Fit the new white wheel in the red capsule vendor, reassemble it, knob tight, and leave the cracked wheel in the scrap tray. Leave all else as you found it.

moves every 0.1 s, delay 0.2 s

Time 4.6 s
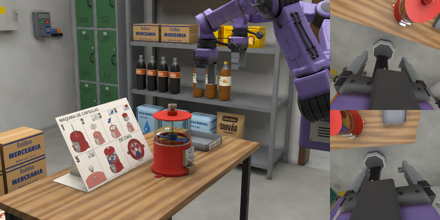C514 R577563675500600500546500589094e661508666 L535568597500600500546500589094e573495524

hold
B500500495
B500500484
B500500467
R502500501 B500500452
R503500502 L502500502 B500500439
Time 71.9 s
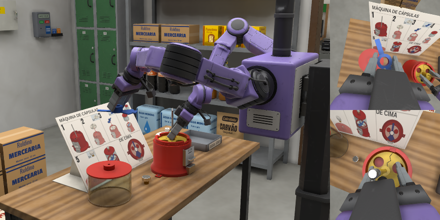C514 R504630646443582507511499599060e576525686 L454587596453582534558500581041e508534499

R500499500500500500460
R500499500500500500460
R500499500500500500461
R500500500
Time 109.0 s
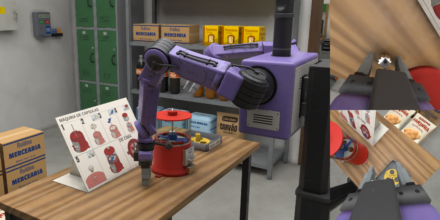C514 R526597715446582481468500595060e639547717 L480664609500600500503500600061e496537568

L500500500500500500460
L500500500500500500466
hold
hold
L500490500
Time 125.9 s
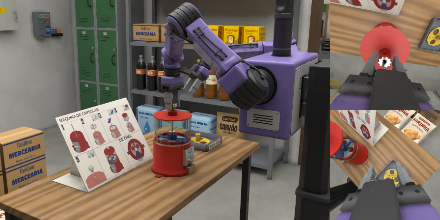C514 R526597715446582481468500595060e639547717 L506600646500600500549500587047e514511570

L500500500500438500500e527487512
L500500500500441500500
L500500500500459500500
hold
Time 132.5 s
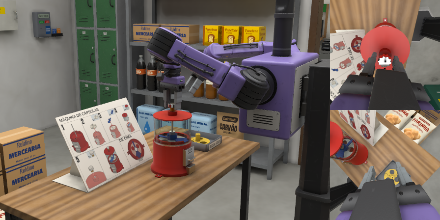C514 R526597715446582481468500595060e639547717 L506600646500600500577500437047e498529564

L500500499500438500500e515480505
L500499499500437500500
L500500499500437500500
L500499500500437500500e521479508
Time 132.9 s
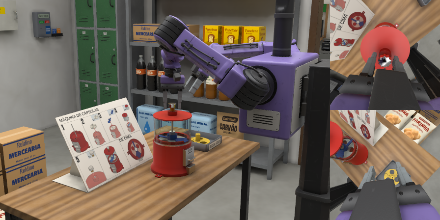C514 R526597715446582481468500595060e639547717 L506600646500600500600500508047e504520566

L500500500500438500500
L500500500500438500500
L500500500500438500500e524483510
L500499500500438500500
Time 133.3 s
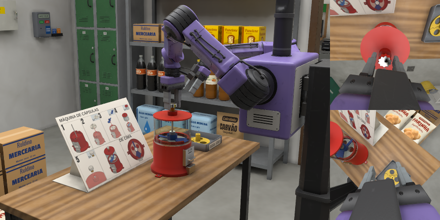C514 R526597715446582481468500595060e639547717 L506600646500600500558500582047e514511570

L500499500500438500500
L500500500500438500500e527487512
L500500500501441500500
L500500500501459500500
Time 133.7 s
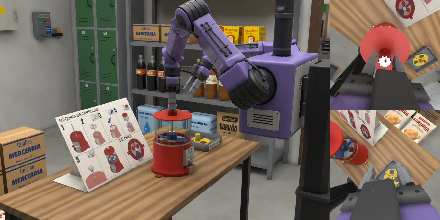C514 R526597715446582481468500595060e639547717 L506600646500600499484500599047e523506574

L500499500500479500500
hold
L499500499500500500460
L500500499500501500460
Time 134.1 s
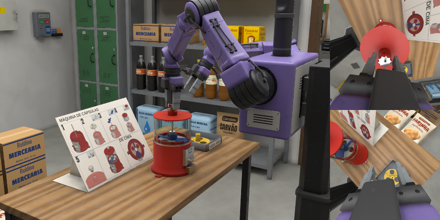C514 R526597715446582481468500595060e639547717 L506600646500600500450500586047e528504576

L500500500500501500464
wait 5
L500501500
hold
hold
L500501500500521500500
L500501500500543500500e479508490
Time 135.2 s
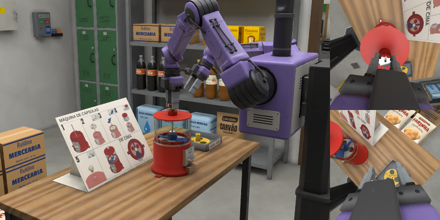C514 R526597715446582481468500595060e639547717 L506600646500600500450500587033e528504576

L500501500500559500500
L500501500500562500500
L500501500500563500500e471516487
L500501500500563500500
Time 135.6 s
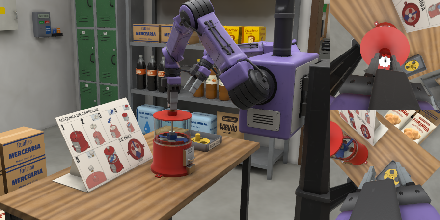C514 R526597715446582481468500595060e639547717 L506600646500600500498500600033e520507573

L500501500500563499500
L500501500500563499500e474521489
L500501500500563499500
L500501500500563499500
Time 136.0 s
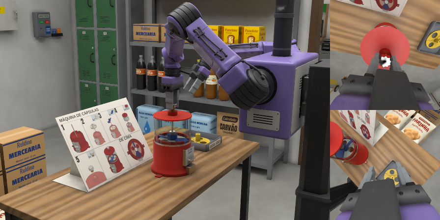C514 R526597715446582481468500595060e639547717 L506600646499600500568500573033e511513569

L500501500500563500500e478524492
L500501500500563500500
L500501500500563500500
L500501500500563500500e484524495
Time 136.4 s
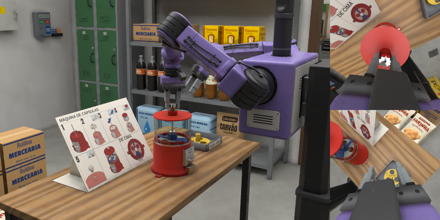C514 R526597715445582481468500595060e639547717 L506600646500600500600500504033e503521566

L500501500500562500500
L500501500500562500500e486526497
L500501500500563500500
L500501500500563500500e488525498
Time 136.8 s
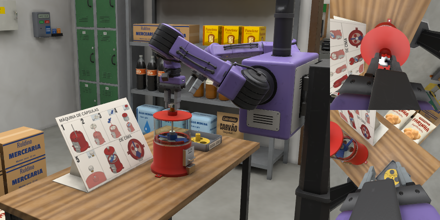C514 R526597715446582481468500595060e639547717 L506600646500600500575500433033e498529564

L500501500500563500500
L500501500500562500500e491524499
L500501500500562500500
L500501500500563500500e493525500
